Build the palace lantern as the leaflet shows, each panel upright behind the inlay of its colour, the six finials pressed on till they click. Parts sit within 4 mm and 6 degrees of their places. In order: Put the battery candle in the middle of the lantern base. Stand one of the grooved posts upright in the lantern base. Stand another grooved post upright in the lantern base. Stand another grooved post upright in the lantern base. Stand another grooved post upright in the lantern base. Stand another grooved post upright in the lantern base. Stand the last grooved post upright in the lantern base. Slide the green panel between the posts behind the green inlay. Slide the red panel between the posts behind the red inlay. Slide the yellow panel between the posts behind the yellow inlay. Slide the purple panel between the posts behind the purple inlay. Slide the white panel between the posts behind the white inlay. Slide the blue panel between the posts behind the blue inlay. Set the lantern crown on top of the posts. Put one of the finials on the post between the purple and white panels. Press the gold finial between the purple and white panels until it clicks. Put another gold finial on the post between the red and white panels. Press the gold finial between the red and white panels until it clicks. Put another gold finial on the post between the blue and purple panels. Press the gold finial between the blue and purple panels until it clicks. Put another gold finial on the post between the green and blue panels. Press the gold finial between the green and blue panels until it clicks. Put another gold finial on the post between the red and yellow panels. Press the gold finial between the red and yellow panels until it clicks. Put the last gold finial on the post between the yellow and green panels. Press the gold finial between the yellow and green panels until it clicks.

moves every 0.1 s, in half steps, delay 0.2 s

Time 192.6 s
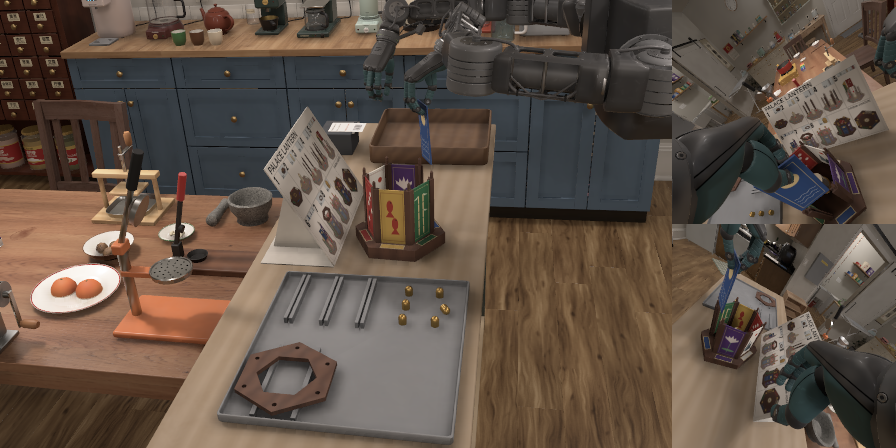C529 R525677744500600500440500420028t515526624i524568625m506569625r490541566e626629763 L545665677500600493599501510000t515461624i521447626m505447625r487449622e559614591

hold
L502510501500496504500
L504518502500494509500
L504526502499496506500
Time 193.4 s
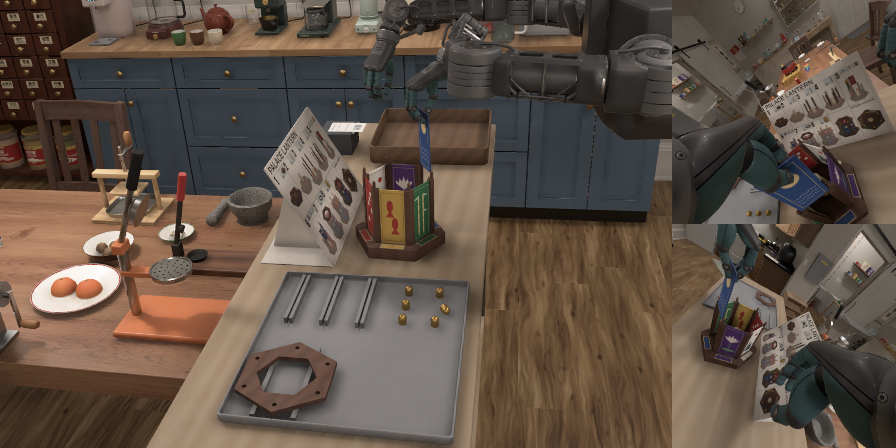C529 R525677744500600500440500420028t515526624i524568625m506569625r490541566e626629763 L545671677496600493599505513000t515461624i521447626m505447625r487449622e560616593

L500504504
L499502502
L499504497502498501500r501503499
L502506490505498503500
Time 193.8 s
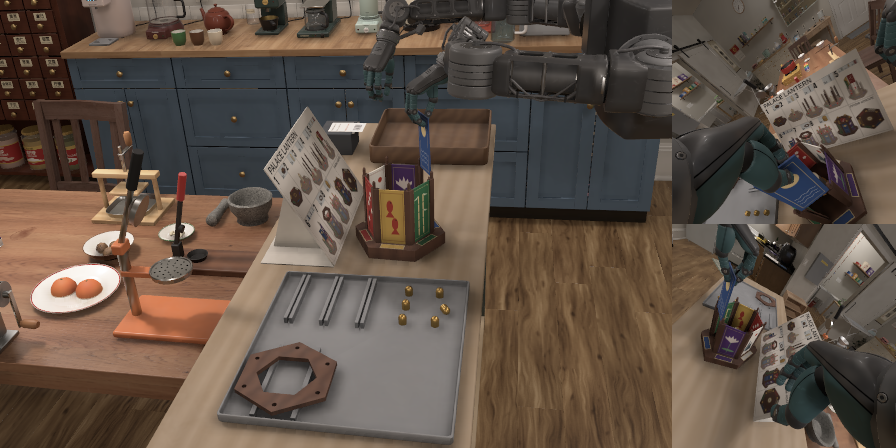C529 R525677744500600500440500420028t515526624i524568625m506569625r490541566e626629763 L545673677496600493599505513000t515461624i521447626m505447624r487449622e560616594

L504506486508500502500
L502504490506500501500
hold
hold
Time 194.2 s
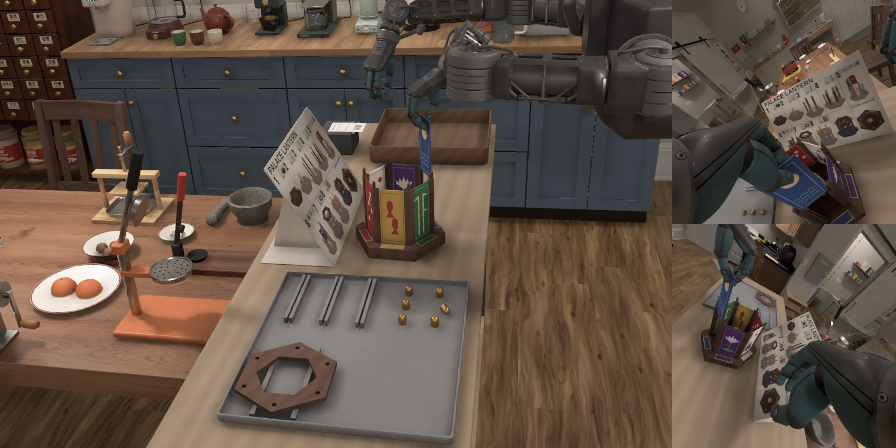C529 R525677744500600500440500420028t515526624i524568625m506569625r490541566e626629763 L545674675495600497599505514000t515461624i521447626m505447624r488449622e559617591

Re500500500 L499530497502500501500e498534495
L500564496e500576487
L503586495502500501500e505588494
L501590498e512592493
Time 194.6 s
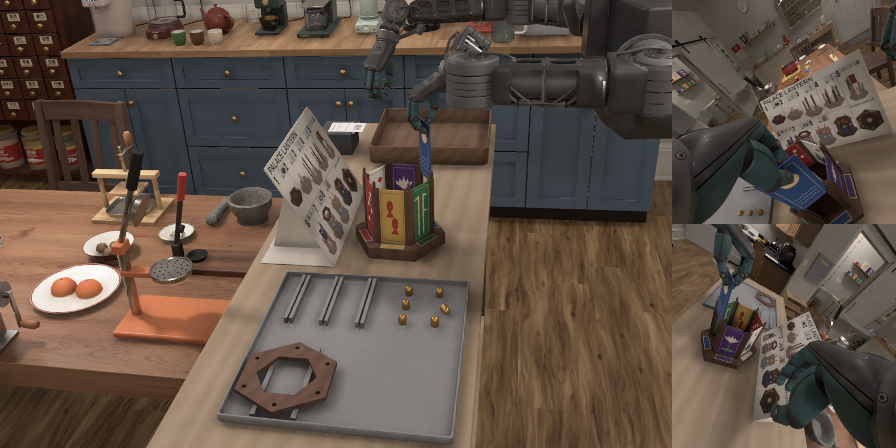C529 R525677744500600500440500420028t515526624i524568625m506569625r490541566e626629763 L545679675495600498599505514000t515461624i521447626m505447624r488449622e558620590

L498594499t501486495m499501500e519598491
L501592498e525590494
L501580498e524572496
L500562500e521556497
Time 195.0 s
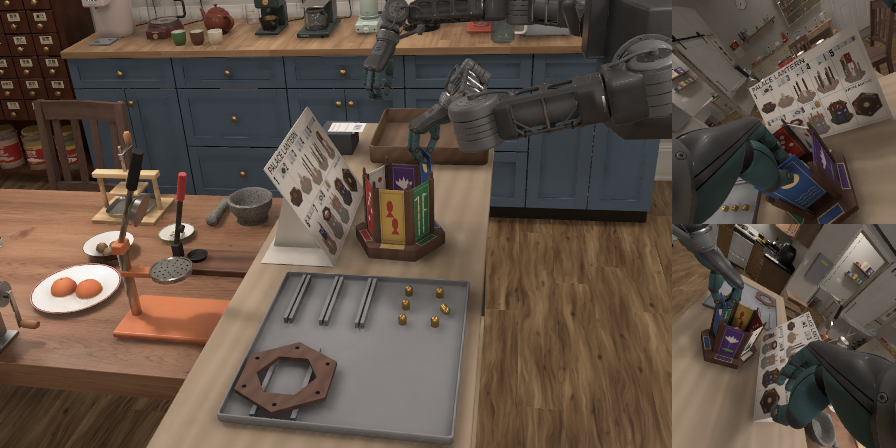C529 R525677744500600500440500420028t515526624i524568625m506569625r490541566e626629763 L546698675495600499599505514000t515461624i521447626m504447625r488449622e561641588

L500538500e517540497
L500518500t500489496i499507497r500502499e511524496
Lt500496499i500502499m500501500r500501500
Lt500501500i500499500m500499500r500499500
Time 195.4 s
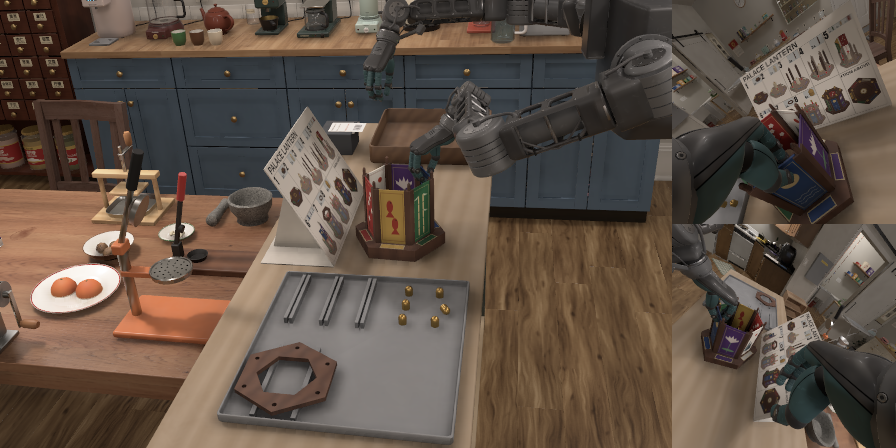C529 R526677744500600500440500420028t515526624i524568625m506569625r490541566e626629763 L546709675495600499599505514000t515461624i521447626m504447625r488449622e566653588

Lt500503500i500497500m500496500r500497500
Lt500505500i500495500m500494500r500495500
L500502500t500509500i500489500m500491500r501492499
Lt500506500i500492500r500492500
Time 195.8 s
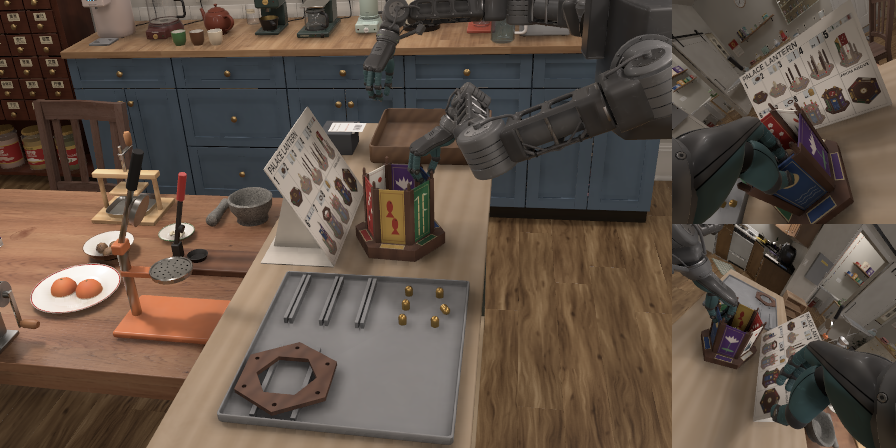C529 R525677744500600500440500420028t515526624i524568625m506569625r490541566e626629763 L546710675495600499599505514003t515463624i521445626m504445625r488447622e566655587

Lt500503500i500496500r500493500
hold
Lr500498500
hold
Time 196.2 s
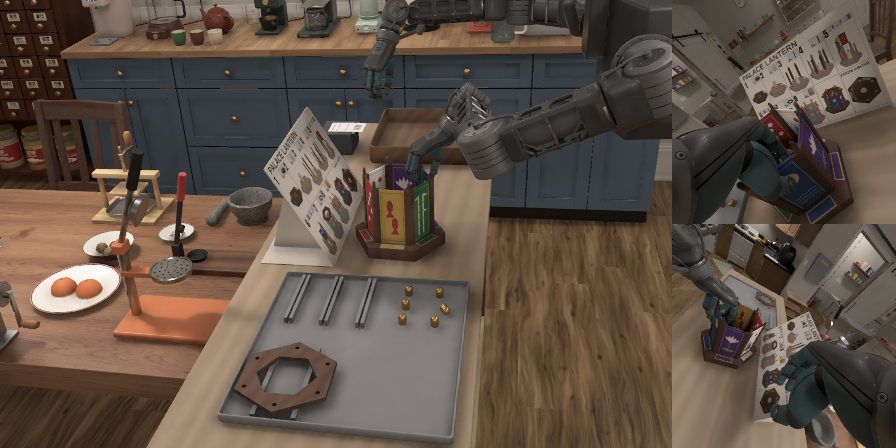C529 R525677744500600500440500420028t515526624i524568625m506569625r490541566e626629763 L546710675495600499599505514018t515470624i521436626m503437625r488438622e566655587

hold
L500470500t500501500i500499500m501499501r500498500
L502442501
L499436502m500499500
L500448500
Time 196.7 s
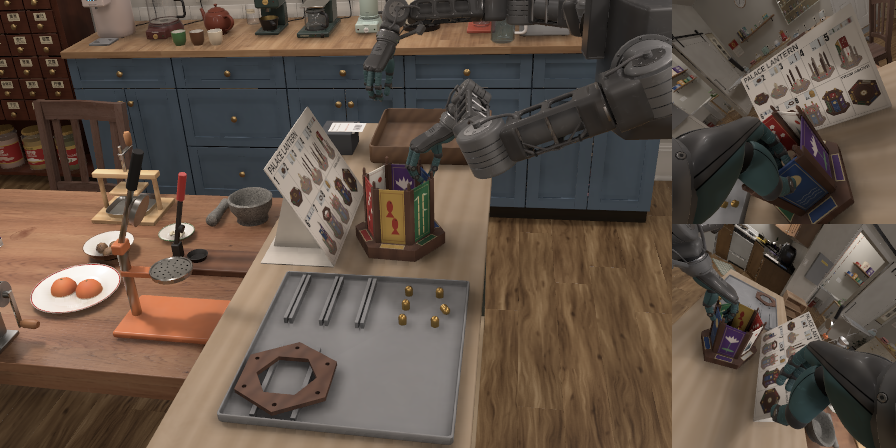C529 R526677744500600500440500420028t515526624i524568625m506569625r490541566e626629763 L546708675495600499599505514018t515470624i521437626m504437625r488437622e566654587

L500462500
L500476500
hold
L500496500
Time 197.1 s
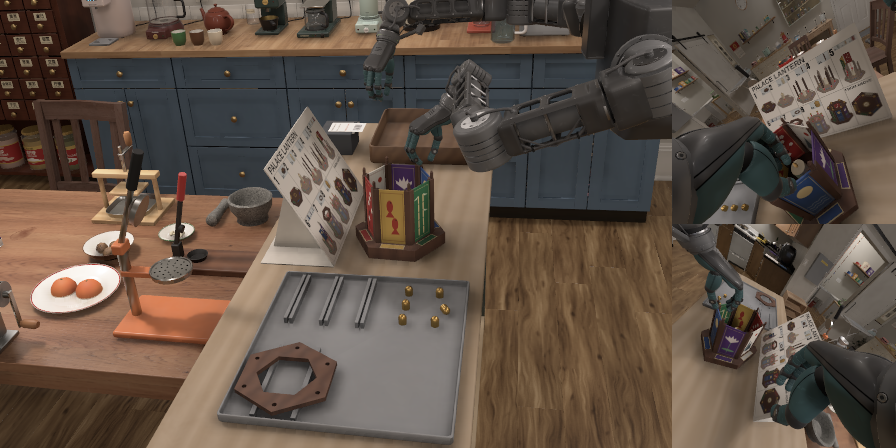C529 R525677744500600500440500420028t515526624i524568625m506569625r490541566e626629763 L546696675495600499599506514020t515471625i521436626m504436625r488435622e564650587

L500500500
hold
hold
Lt499504501i500494501m500497501r500501499
Lt499517502i501480502m500487502r501511492
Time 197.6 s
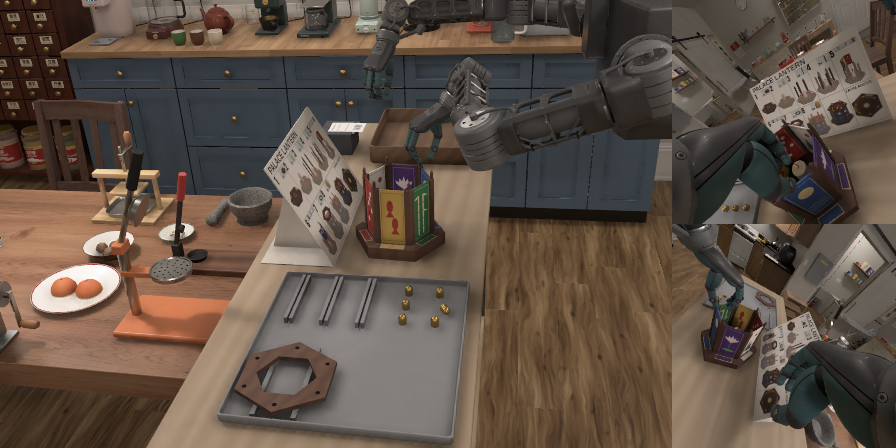C529 R525677744500600500440500420028t515526624i524568625m506569625r490541566e626629763 L546695675495600499599506514020t515471625i521436626m504436625r488435622e564650588

Lt500531501i502467501m501473503r502525473
Lt500535498i502467498m502471501r502522458
Lt501525496i502479496m502472498r501511460
Lm502483497r500500476
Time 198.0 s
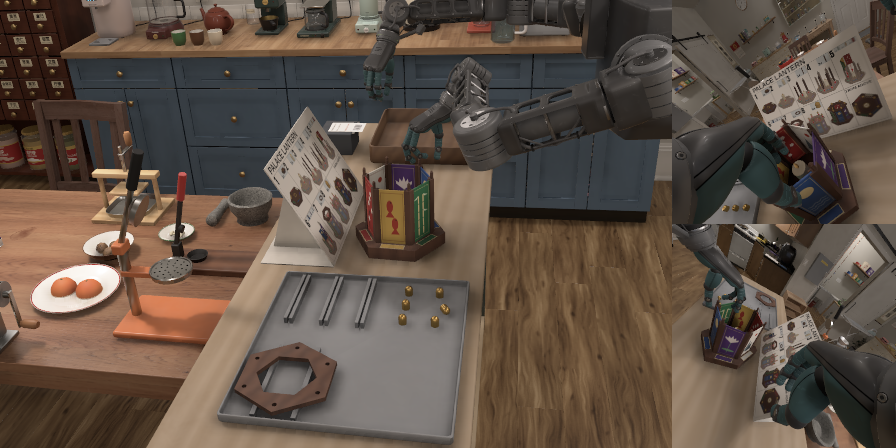C529 R525677744500600500440500420028t515526624i524568625m506569625r490541566e626629763 L546695675495600499599506514066t515493627i523408628m504416628r489455603e564650588

Lr500500490
Lr500500494
hold
hold
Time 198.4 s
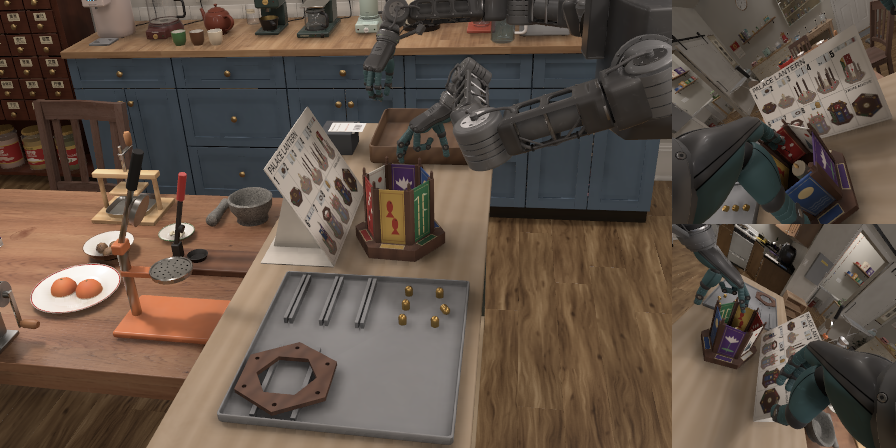C529 R525677744500600500440500420028t515526624i524568625m506569625r490541566e626629763 L546695675495600499599506514096t515511623i524396625m506395626r490460570e564650588

hold
hold
L489506453504512495500t500484502i500510501m500510500e482498434
L479510404507524490500t500482502i500512501m500512500e472500370
L466512378506522492500i500511500m500512500e481500348
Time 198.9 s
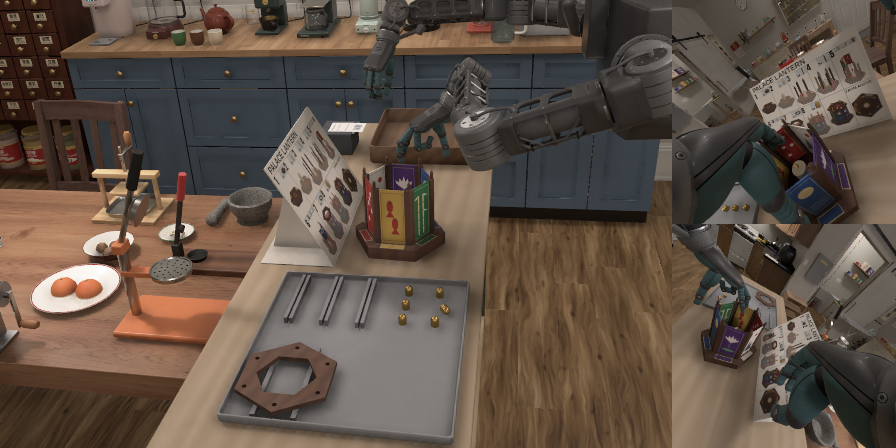C529 R525677744500600500440500420028t515526624i524568625m506569625r490541566e626629763 L546695675495600499599506514096t515512623i524396625m507394625r490460566e564650588

L460510382505516494500t500489500i500508499m500512500e494496356
L457508385503514495500t500488500i500509500m500512500e507490362
L454508381502512496500t500488500i500511500m500512500e518484367
L453510379502508496500t500496500i500511500m500511500e528482374
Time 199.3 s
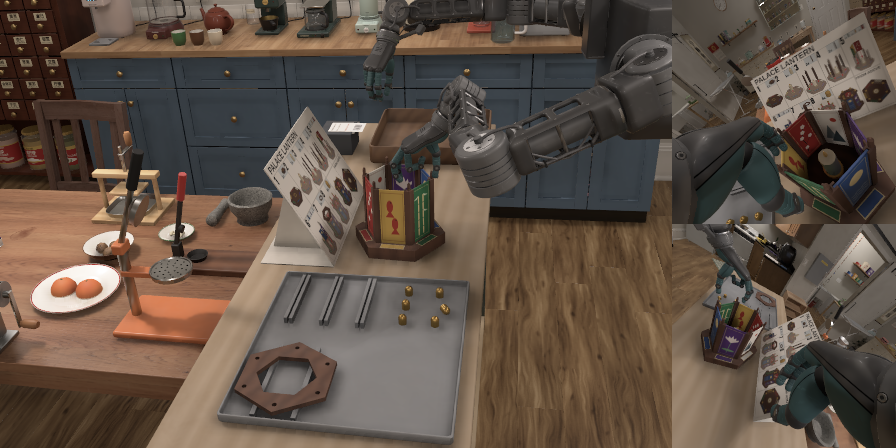C529 R526677744500600500440500420028t515526624i524568625m506569625r490541566e626629763 L538697649501600504600499498065t515491625i524412625m507411625r490460566e560649558

L452512381502506496500t500498500i500504500m500505500e537480383
L450512384501508498500t500502500m500501500e543478394
L448512383501508498500t500495499i500502499m500502499r500500499e547476403
L449514382499506497500t500498500i500503500m500502500r501500500e549474413
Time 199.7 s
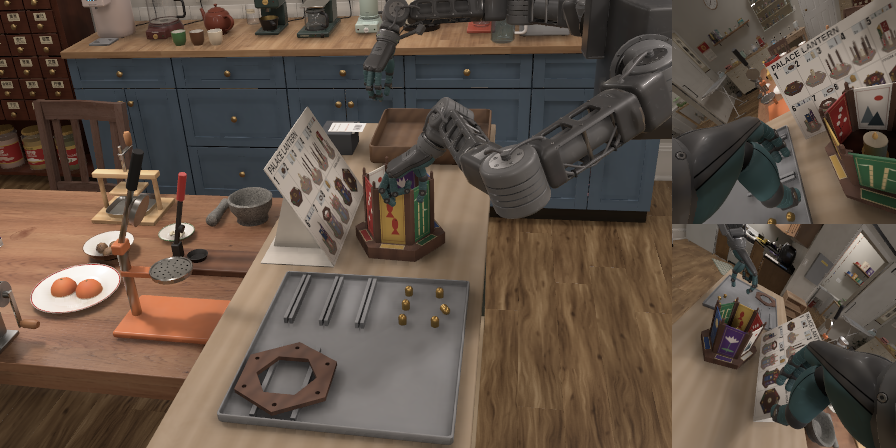C529 R525677744500600500440500420028t515526624i524568625m506569625r490541566e626629763 L529699627504600505600497492046t515484625i524422626m506423625r490460566e566646531

L447516381499506497500t500496499i500504499m500503499
L445518382501506498500t499500500i500499500m500500501
L445520382501504498500i500501500m500500501
L446522384500504500500i500500501r499500500
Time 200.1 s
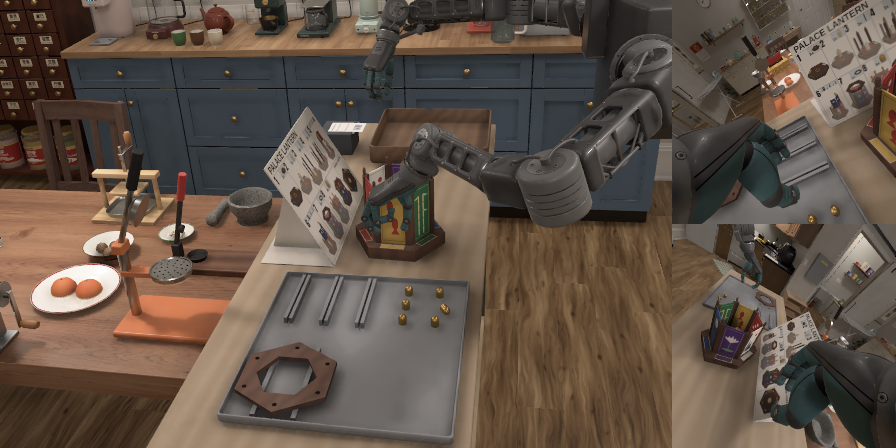C529 R525677744500600500440500420028t515526624i524568625m506569625r490541566e626629763 L517703598506600505599495486040t516481624i524425625m506425625r491460566e576640511

L445524386498506499500t500501500i500501500e534480465
L443526385m500500499e524484476
L442530387498504499500e516492485
L442538392497504501500e507500494
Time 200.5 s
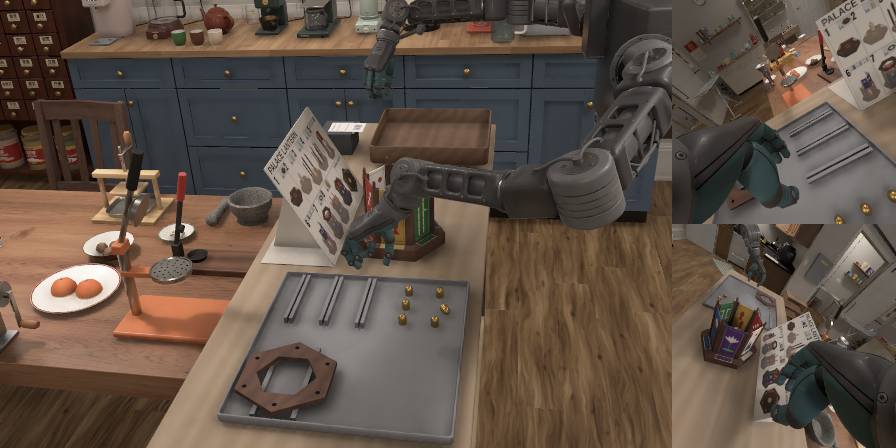C529 R525677744500600500440500420028t515526624i524568625m506569625r490541566e626629763 L506707576507600505598494482042t515481624i524425626m507424626r490460566e585637502

L441542395497504501500e499502502
L441550400497504501500
L440558406497504501500
L443572423496504500500
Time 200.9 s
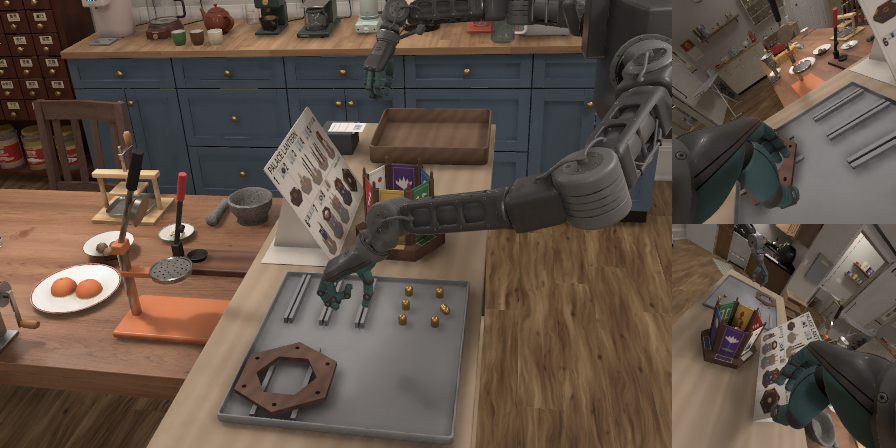C529 R525677744500600500440500420028t515526624i524568625m506569625r490541566e626629763 L493715552507600503598494479042t515482624i524425625m506424625r490460566e587636500

L448578441495502502500
L464566463495502502500
L478546481
L488524492
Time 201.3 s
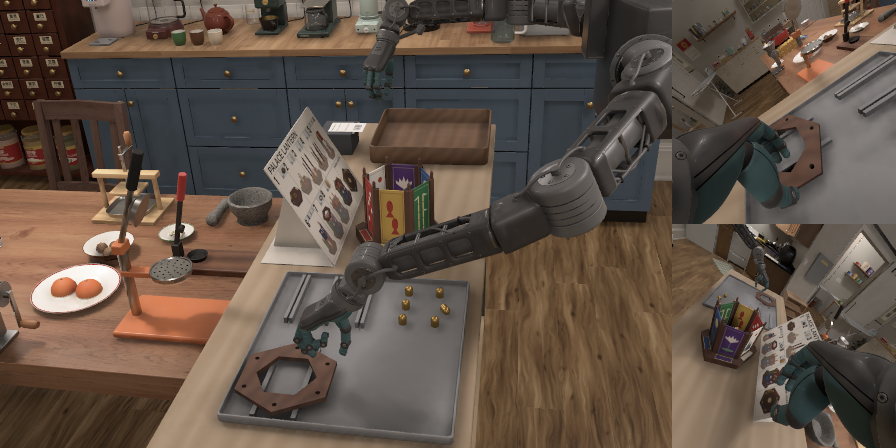C529 R525677744500600500440500420028t515526624i524568625m506569625r490541566e626629763 L481730535507600501597493477042t515482624i524425625m506424625r490460566e581643508

L495510497
hold
hold
hold
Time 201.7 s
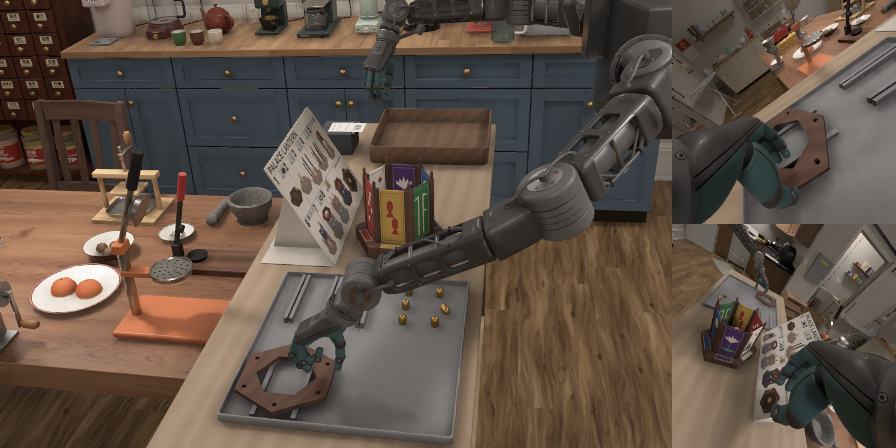C529 R525677744500600500440500420028t515526624i524568625m506569625r490541566e626629763 L477736532507600500597494476042t515482624i524425625m506424625r490460566e578647513

L499516502497500501500
L498530504
L500538504
L499534502
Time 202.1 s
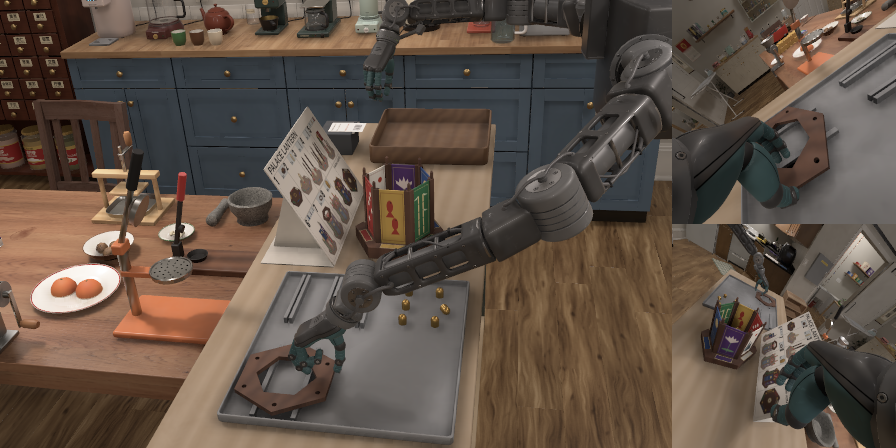C529 R525677744500600500440500420028t515526624i524568625m506569625r490541566e626629763 L477738532506600498597494477042t515482624i524425625m506424625r490460566e577648514

L501526498
L500518500t500495500i500504500m500504500
hold
Lt500495500i500504500m500503501
